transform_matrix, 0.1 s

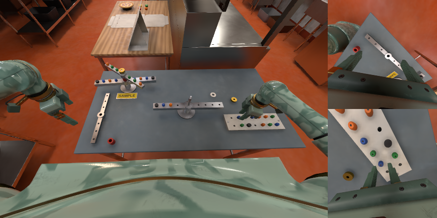R 385 -446 55, 0 0 -100, -94 35 0, 31. L 354 394 187, 0 -2 -100, 87 50 0, 110. Base. Camera 102 -2 617, 51 -1 -86, -3 -100 0
right matrix: -0.348 -0.937 -0.002 0.385 -0.937 0.348 -0.003 -0.446 0.003 0.001 -1.000 0.055; gripper: 0.031
left matrix: -0.500 0.866 0.005 0.354 0.866 0.501 -0.015 0.394 -0.016 -0.004 -1.000 0.187; gripper: 0.110
base: 0.000 0.000 0.000

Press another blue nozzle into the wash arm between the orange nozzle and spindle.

right matrix: -0.348 -0.938 0.002 0.388 -0.937 0.348 -0.009 -0.450 0.007 -0.005 -1.000 0.055
left matrix: -0.500 0.866 0.005 0.354 0.866 0.500 -0.015 0.394 -0.016 -0.004 -1.000 0.187
